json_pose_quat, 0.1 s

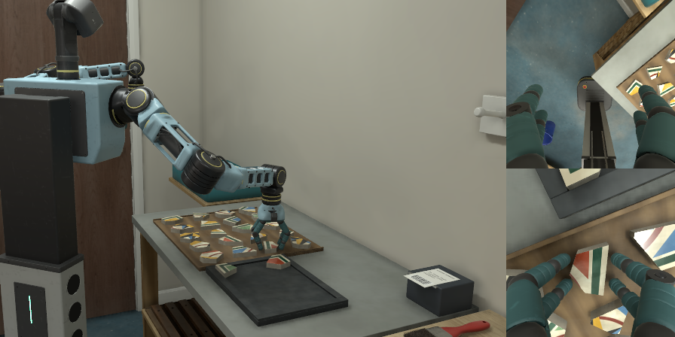R 277 -557 28, 0 0 -100, -42 91 0, 48, tips 19 -32 131, 19 32 131, -19 32 131, -19 -32 131. L 511 54 327, 0 0 -100, 0 -100 0, 112, tips 19 66 131, 19 -66 131, -19 -66 131, -19 66 131. Base. Camera -1296 -1051 636, 92 33 -22, 34 -94 2
{"right": {"position": [0.277, -0.557, 0.028], "rotation": [0.001, -0.213, 0.977, 0.001], "gripper": 0.048, "thumb": [0.019, -0.032, 0.131], "index": [0.019, 0.032, 0.131], "middle": [-0.019, 0.032, 0.131], "ring": [-0.019, -0.032, 0.131]}, "left": {"position": [0.511, 0.054, 0.327], "rotation": [0.001, -1.000, 0.000, 0.001], "gripper": 0.112, "thumb": [0.019, 0.066, 0.131], "index": [0.019, -0.066, 0.131], "middle": [-0.019, -0.066, 0.131], "ring": [-0.019, 0.066, 0.131]}, "base": [0.000, 0.000, 0.000]}

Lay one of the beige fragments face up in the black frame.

{"right": {"gripper": 0.036, "thumb": [0.019, -0.022, 0.131], "index": [0.019, 0.022, 0.131], "middle": [-0.019, 0.022, 0.131], "ring": [-0.019, -0.022, 0.131]}, "left": {"rotation": [0.001, -1.000, 0.000, 0.000]}}
